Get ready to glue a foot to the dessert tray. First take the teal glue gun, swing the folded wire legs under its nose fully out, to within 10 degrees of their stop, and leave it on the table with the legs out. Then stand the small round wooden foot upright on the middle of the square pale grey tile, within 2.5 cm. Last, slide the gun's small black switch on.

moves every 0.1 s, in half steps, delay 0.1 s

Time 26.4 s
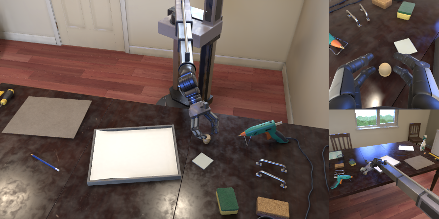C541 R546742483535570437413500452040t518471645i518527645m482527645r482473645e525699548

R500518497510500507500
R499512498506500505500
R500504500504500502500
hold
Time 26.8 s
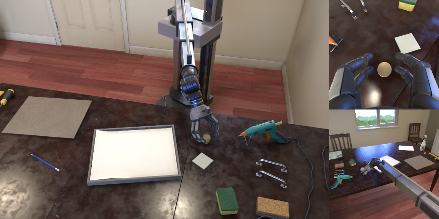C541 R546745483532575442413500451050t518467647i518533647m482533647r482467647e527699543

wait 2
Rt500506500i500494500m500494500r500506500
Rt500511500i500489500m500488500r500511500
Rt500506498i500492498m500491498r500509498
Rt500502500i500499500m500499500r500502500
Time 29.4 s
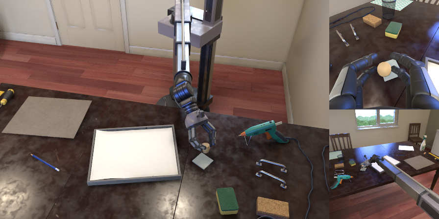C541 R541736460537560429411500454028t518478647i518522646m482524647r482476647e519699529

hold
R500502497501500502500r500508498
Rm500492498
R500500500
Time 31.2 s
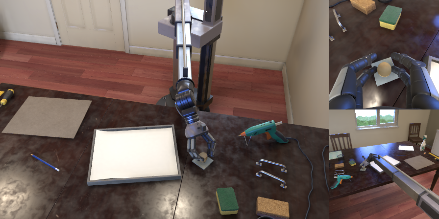C541 R539744454532572439411500454034t518475647i518525647m482524646r482476646e521699517

Rm500505499r500495499
Rm500506500r500494500
Rm500506501r500494501
Rm500504502r500495502
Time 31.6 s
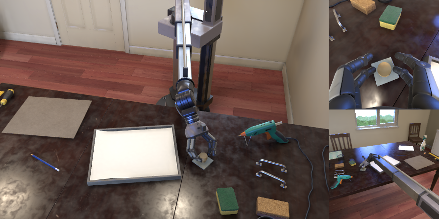C541 R539744454532572439411500454050t518467647i518533647m482530645r482471645e521699517

hold
Rm500501501
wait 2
R500496500
R500486500e500484500
R500472500e500470500
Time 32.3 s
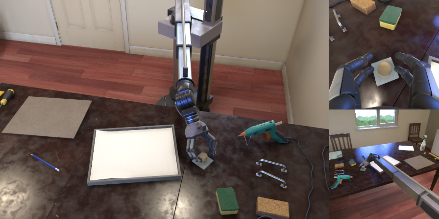C541 R539743454532572439411500454050t518467647i518533647m482533647r482467647e521699517

R500458500e500462503
R500446500e499456506
R500442500e497454507
R498446501e498456504
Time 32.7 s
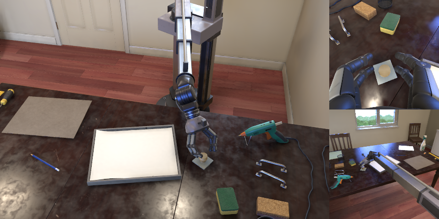C541 R539735454532572438411500454050t518467647i518533647m482533647r482467647e521691517

R499448498e500456503
R500450500e500456500
R500448500e501456502
R500450500e501456502
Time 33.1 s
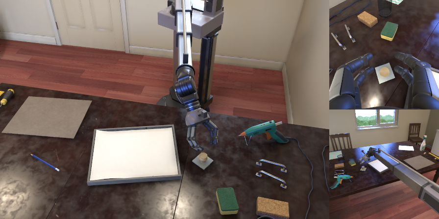C541 R539725454533571438411500454050t518467647i518533647m482533647r482467647e520681518

R500450500e500454500
R500456500e502456499
R500468500e502464496
hold
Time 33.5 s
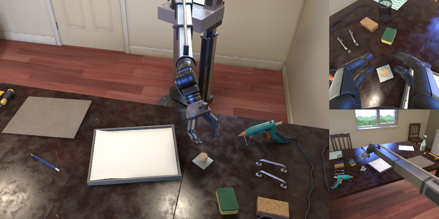C541 R539715454532572438411500454050t518467647i518533647m482533647r482467647e521671517

hold
hold
hold
hold
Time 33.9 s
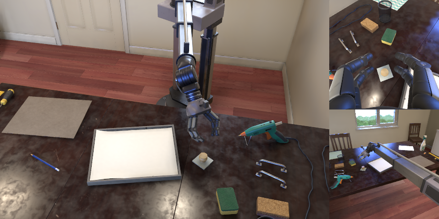C541 R539714454532572439411500454050t518467647i518533647m482533647r482467647e521669517

R523502505501492502500t500505500i500495500m500495500r500505500
R553506512504482502500
R580508519504474502500t500505500i500495500m500494500r500505500
R597508526505466504500t500505500i500495500m500494500r500506500
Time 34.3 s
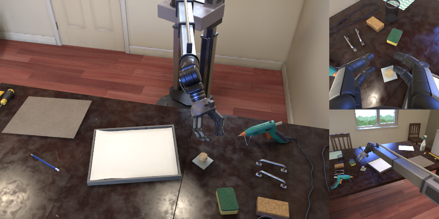C541 R545714456535573442414500448044t518470647i518530647m482530647r482470647e524669517

R605506530504462502500t500505500i500495500m500494500r500506500
R608504531504462502500t500505500i500495500m500494500r500506500
R607504532503460500500t500505500i500495500m500494500r500506500
R608502533503460500500t500505500i500495500m500494500r500506500
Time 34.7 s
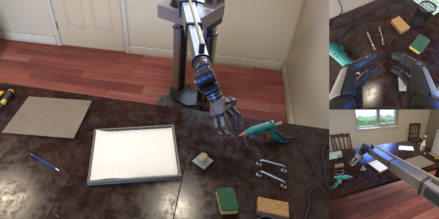C541 R566716463547576454430500428032t518476647i518524647m482523647r482476647e537669516

R602500535502460499500t500505500i500495500m500494500r500506500
R604498539500458497500t500505500i500495500m500494500r500506500
R602494540499458496500t500505500i500495500m500494500r500506500
R602494540499456496500t500505500i500495500m500494500r500506500
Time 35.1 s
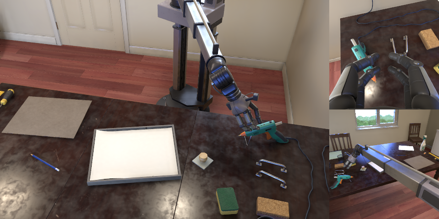C541 R589716471558576471455501411020t518483647i518519647m482516647r482483647e551669514

R599492542498456494500t500505500i500495500m500494500r500506500
R598490543498456494500t500505500i500495500m500494500r500506500
R580490536498464494500t500505500i500495500m500494500r500506500
R561490527498472494500t500505500i500495500m500495500r500506500
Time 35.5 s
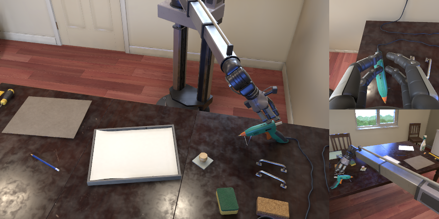C541 R613714483568573493489500401007t518490647i518512647m482509647r482491647e566669512

R533494516499484496500t500505500i500495500
Ri500495500m500497499
Rt500502499i500496498m500493497r500507497
Rt500511494i500483491m500481490r500519490
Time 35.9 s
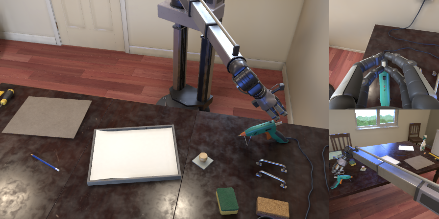C541 R620713486570571499499500400000t518494647i518507647m482506647r482494647e572669511

Rt500513493i500481490m500479489r500521489
Rt500506498i500492497m500490496r500510496
R500506500501500504500t500502499i500496499m500494497r500506497
R498514501500500510500i500497499m500495497
R498522501500502517500r500506497
R497526502500502520500
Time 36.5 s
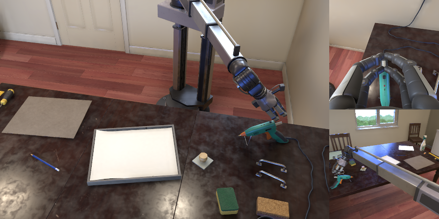C541 R619714486569573500499500400000t518495646i518507646m482506647r482494647e573669511

R496522501500500517500r500505497
R493514500501500512500
R490510500501500509500
R490508500500500507500m500495498
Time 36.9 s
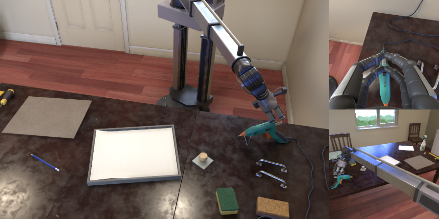C541 R618719486559581499499500400000t518494646i518507646m482506647r482494647e577669511

R493506500501500504500t500502499r500505498
R494504499501500504500
R497502500
hold
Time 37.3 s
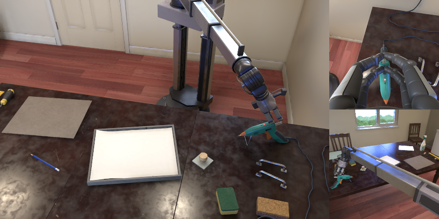C541 R616720486555583499499500400000t518494646i518507646m482506646r482494646e577669511

hold
R502490499499500491500t500499499i500500499m500499499r500501499
R504478499499500481500t500486501i500513501m500514501r500486501
R498464501500500473500t500475501i500528501m500530501r500471501
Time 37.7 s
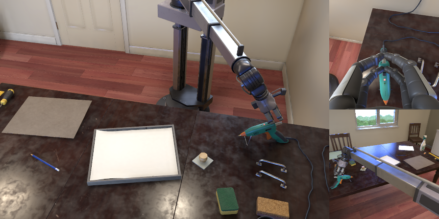C541 R617719486558581499499500400000t518493646i518507646m482507646r482493646e576669511

R493454500498500467500t500471500i500530500m500533500r500468500
R483450500497500465500t500480499m500523499
R476452500499500468500i500510499m500510499r500489499
R474464501501500477500r500497500
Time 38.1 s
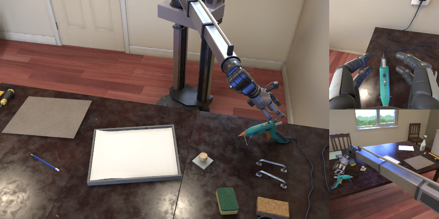C541 R615709486576565499498500400058t518463646i518537647m482538647r482462647e566669511

R477476502500500486500
R486486500
R494494499500500497500
Rm500499500
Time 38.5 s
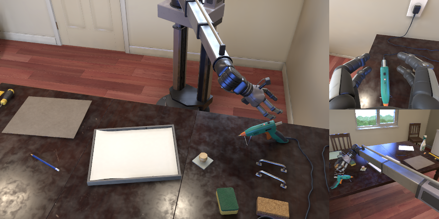C541 R611704486581558499498500400062t518461646i518538646m482539647r482461647e558669512

R500502500t500501500r500501500
hold
hold
hold
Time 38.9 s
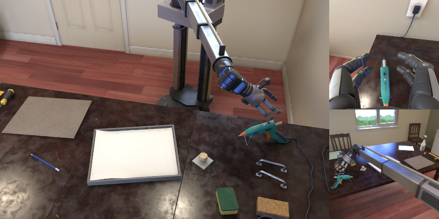C541 R611705486582558499498500400061t518462646i518538646m482539647r482461647e558669511

hold
hold
hold
hold
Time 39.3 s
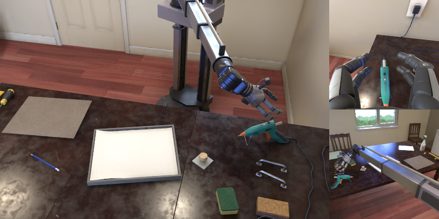C541 R611705486582558499498500400061t518462646i518538646m482539647r482461647e558669511

hold
hold
hold
hold
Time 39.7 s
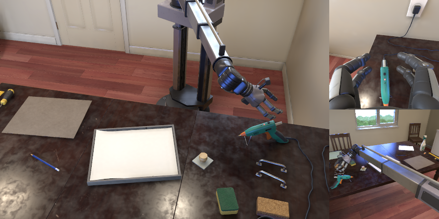C541 R611705486582558499498500400061t518462646i518538646m482539647r482461647e558669511

done
